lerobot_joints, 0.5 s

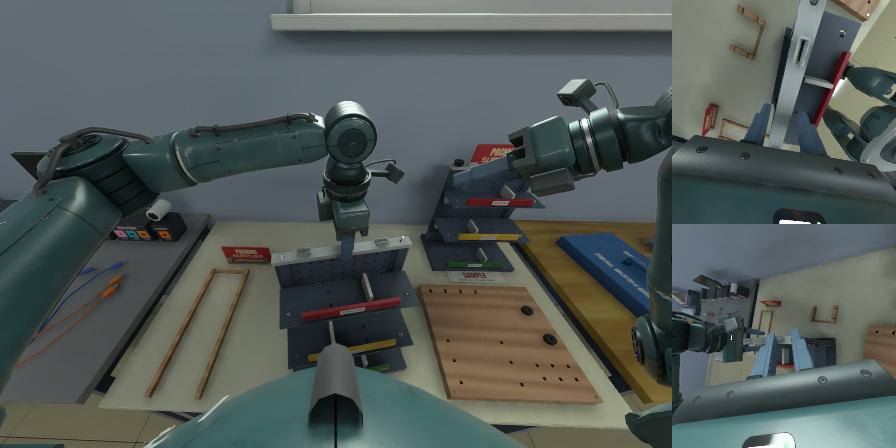R joints 42 45 0 125 86 -98 40, 426 -209 449, 46 61 -64, 35 -79 -50, 20. L joints 93 13 -83 97 93 -97 5, 405 -15 327, 2 1 -100, -98 -18 -2, 37. Torso joints 494. Base. Head 0 42. Camera 113 0 640, 74 0 -67, 0 -100 0
{"right_j1.pos": 41.9, "right_j2.pos": 44.6, "right_j3.pos": -0.3, "right_j4.pos": 125.2, "right_j5.pos": 86.3, "right_j6.pos": -98.2, "right_j7.pos": 39.5, "right_grip.pos": 18, "left_j1.pos": 92.6, "left_j2.pos": 12.8, "left_j3.pos": -83.3, "left_j4.pos": 97.4, "left_j5.pos": 92.6, "left_j6.pos": -97.2, "left_j7.pos": 5.0, "left_grip.pos": 33, "t1.pos": 493.7, "forward.pos": 0.0, "left.pos": 0.0, "turn_left.pos": 0.0, "pan.pos": -0.1, "tilt.pos": 42.0}

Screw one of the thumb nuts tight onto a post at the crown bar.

{"right_j1.pos": 42.0, "right_j2.pos": 44.6, "right_j3.pos": -0.3, "right_j4.pos": 125.2, "right_j5.pos": 86.4, "right_j6.pos": -98.2, "right_j7.pos": 39.6, "right_grip.pos": 18, "left_j1.pos": 96.0, "left_j2.pos": 12.9, "left_j3.pos": -81.4, "left_j4.pos": 106.8, "left_j5.pos": 96.7, "left_j6.pos": -98.7, "left_j7.pos": 14.3, "left_grip.pos": 41, "t1.pos": 492.9, "forward.pos": -0.1, "left.pos": 0.0, "turn_left.pos": 0.0, "pan.pos": -0.1, "tilt.pos": 42.0}
